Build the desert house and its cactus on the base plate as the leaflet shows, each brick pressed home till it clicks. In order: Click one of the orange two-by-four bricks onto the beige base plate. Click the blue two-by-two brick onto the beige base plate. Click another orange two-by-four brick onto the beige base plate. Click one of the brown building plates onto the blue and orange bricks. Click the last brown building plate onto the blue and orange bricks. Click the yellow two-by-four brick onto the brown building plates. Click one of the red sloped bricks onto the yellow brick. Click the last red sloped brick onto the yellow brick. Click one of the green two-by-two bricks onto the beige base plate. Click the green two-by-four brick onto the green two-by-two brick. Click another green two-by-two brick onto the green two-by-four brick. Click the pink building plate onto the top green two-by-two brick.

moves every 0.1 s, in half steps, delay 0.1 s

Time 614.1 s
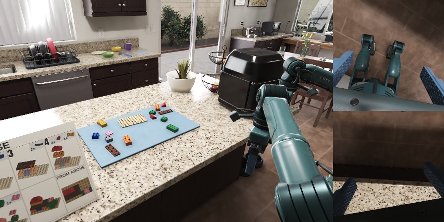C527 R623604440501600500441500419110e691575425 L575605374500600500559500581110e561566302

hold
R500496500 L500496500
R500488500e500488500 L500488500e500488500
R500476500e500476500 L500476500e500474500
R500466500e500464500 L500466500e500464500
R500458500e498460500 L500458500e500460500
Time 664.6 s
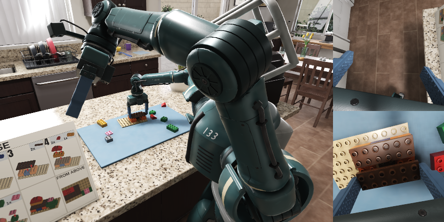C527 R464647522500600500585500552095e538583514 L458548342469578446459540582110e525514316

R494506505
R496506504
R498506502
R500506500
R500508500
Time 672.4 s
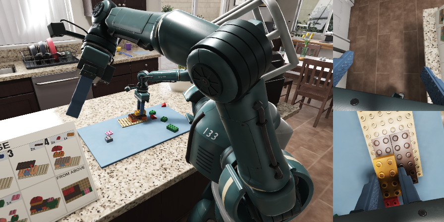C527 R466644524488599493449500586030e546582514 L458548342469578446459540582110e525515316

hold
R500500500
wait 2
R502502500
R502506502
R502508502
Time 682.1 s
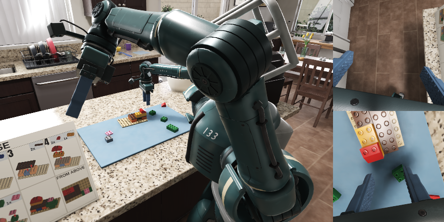C527 R476633538499600499458500591047e547581514 L458548342469578446459540582110e525514316

R555508585500520498500
R555514585502520500500
R555520583502520500500
R553524581502520500500
R548530574500518500500
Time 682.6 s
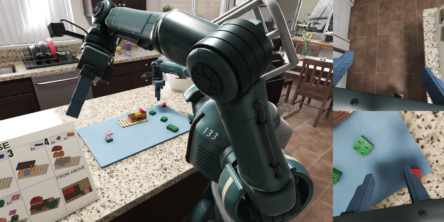C527 R493637564500600500477500597047e550580514 L458548342469578446459540582110e525514316

R539534561500516500500
R528536547502512500500
R518532530502510500500
R509526515
R502514504502502500500
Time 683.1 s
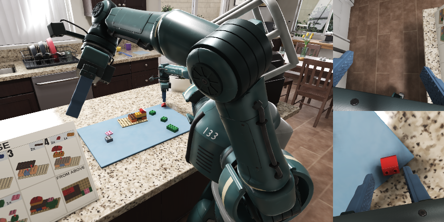C527 R500646575500600500488500599047e545582514 L458548342469578446459540582110e525514316

R500506500
hold
hold
hold
R500508502
R500518502
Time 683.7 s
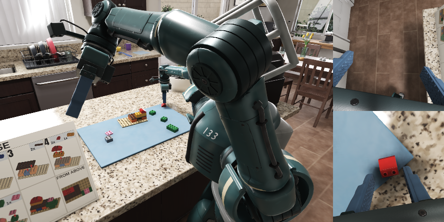C527 R501647575500600500488500599047e545582514 L458548342469578446459540582110e525514316

R500526500500498500500
R500528500
R500524500e494512499 Le500500500
R500518500
R500512500
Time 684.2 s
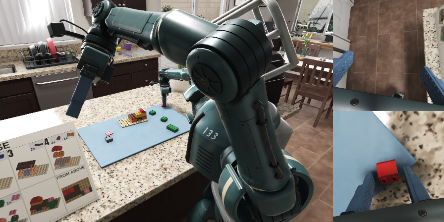C527 R501653575500600500487500599047e543584515 L458548342469578446459540582110e525514316

R500506500
R500502500
hold
R500500500500500500460
R500500500500500500460
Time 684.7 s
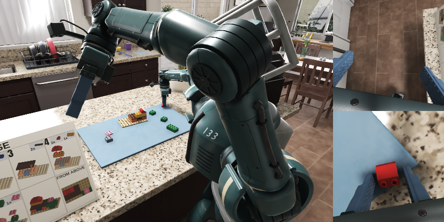C527 R501655575500600500487500599047e543584515 L458548342469578446459540582110e525514316

R500500500500500500460
R500500500500500500465
hold
hold
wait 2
R500482498500498500500
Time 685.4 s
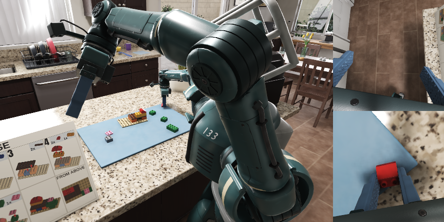C527 R501655575500600500487500599030e543584515 L458548342469578446459540582110e525514316

R497462494500496500500
R486448479500492500500
R473440462498486498500
R462440447498484498500
R451448434500484500500
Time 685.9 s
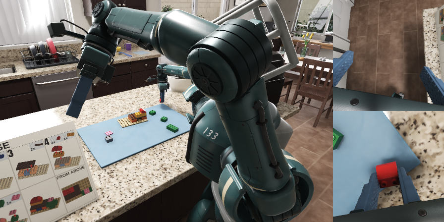C527 R496642569500600500479500598030e547581514 L458548342469578446459540582110e525514316

R448458425500484500500e512498499
R444466421498484500500e500506500
R440474421498484500500
R441480419498484500500
R441486417500484500500
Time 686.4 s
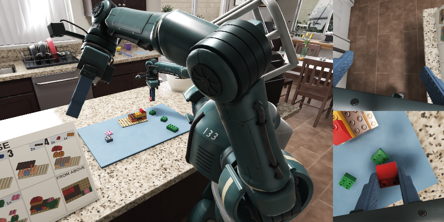C527 R481632548500600500464500593030e549581514 L458548342469578446459540582110e525515316

R441492419500482500500
R442500421498484500500
R446510425498486500500
R457524440500488500500
R471534461500490500500
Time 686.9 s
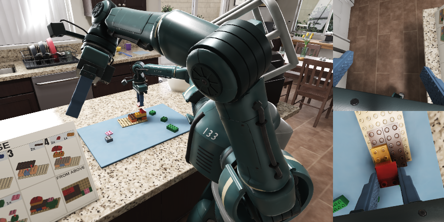C527 R464633525501600501450500587030e539582514 L458548342469578446459540582110e525515316

R486534481
R496528496
R500516500
hold
hold
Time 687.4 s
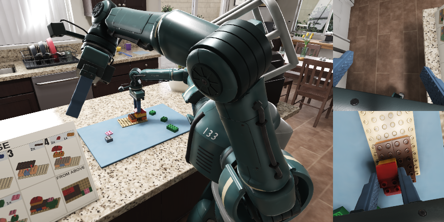C527 R463640523500600500448500585030e537582514 L458548342469578446459540582110e525515316

hold
R504504504
R505506506
R504506504
R502506502
R500506500
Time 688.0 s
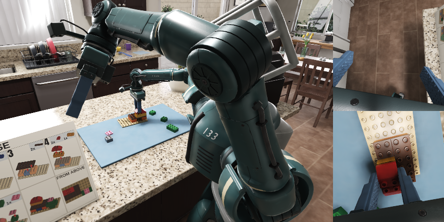C527 R463641523500600500448500585030e538582514 L458548342469578446459540582110e525515316

R500506500
R500512500
R500520500
hold
hold
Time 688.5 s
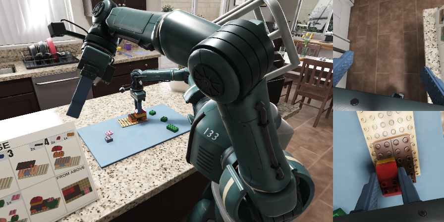C527 R463641523500600500448500586030e538582514 L459548341469578446459540582110e525514316

R500520500
R500520500502498500500
hold
hold
R500510500500500498500
R502500500
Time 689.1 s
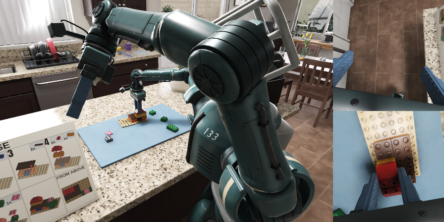C527 R463641523499600500448499585030e539581514 L459548341469578446459540582110e525515316

R502498500
R502498498
R500500498
R500504500
R500512500
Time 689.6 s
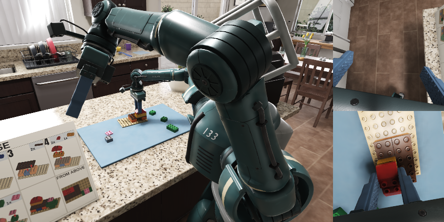C527 R464641523500600500448500585030e539581514 L458548342469578446459540582110e525515316

R500518500
R500518500
hold
hold
R500508500
R500504500500500498510
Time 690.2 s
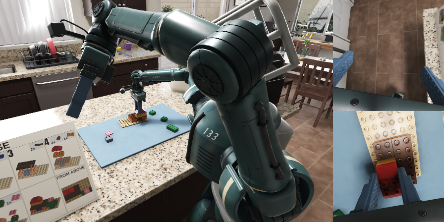C527 R464642523499600500448499585030e539581514 L458548341469578446459540582110e525515316

R500502500
hold
hold
R500498500
R500484500
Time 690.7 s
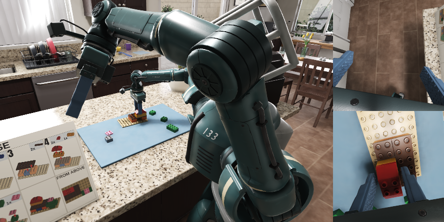C527 R464642523500600501448500585040e539581514 L458548342469578446459540582110e525515316

R502468500500498500500
R520458502500490500500e520502502
R540456501500482500500e538502501
R566470502500478500500
R584490503498474500507
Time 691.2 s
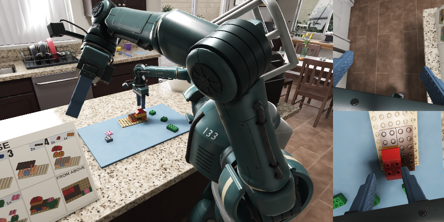C527 R470633523500600501440499580040e543581515 L458548342469578446459540582110e525514316

R592506504498472500500
R590518504500472500500
R584530503500474500500e578496478
R574538502500476498500e568498478
R558542501500480498500e548498482
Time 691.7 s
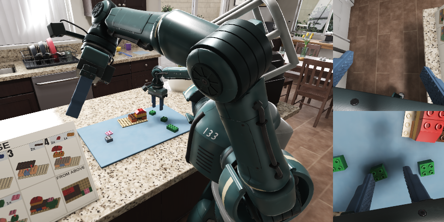C527 R496638524500600500420499560047e570578509 L458548342469578446459540582110e525515316

R540542501500484500500e533502487
R520534502500488500500
R508524501500492500500
R504514500
R502506500
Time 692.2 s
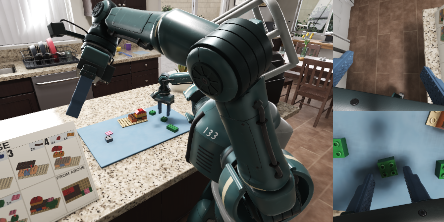C527 R502646524500600500414499552047e575579507 L458548342469578446459540582110e525514316

hold
hold
R500510500500498500500
R500520500500496500500
R500526500
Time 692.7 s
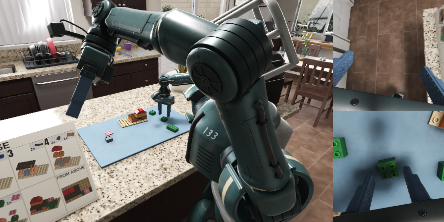C527 R502649524500600500414500550047e574579507 L458548342469578446459540582110e525514316

R500528500
R500524500
R500520500
R500512500
R498506500
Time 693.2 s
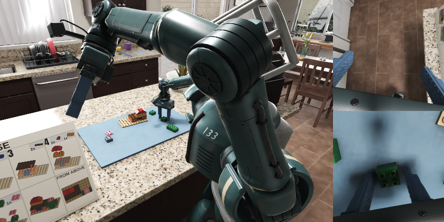C527 R502655524500600500413500550047e573579508 L458548342469578446459540582110e525514316

hold
hold
R500500500500500500460
R500500500500500500460
R500500500500500500460
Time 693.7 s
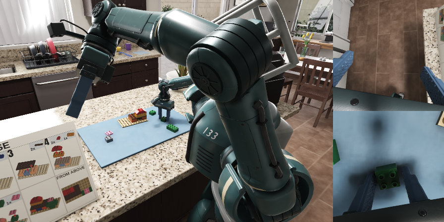C527 R502655524500600500413500550034e573579508 L458548342469578446459540582110e525514316

R500500500500500500466
hold
hold
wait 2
R500482500500502500500e504506498
R496462500500504500500
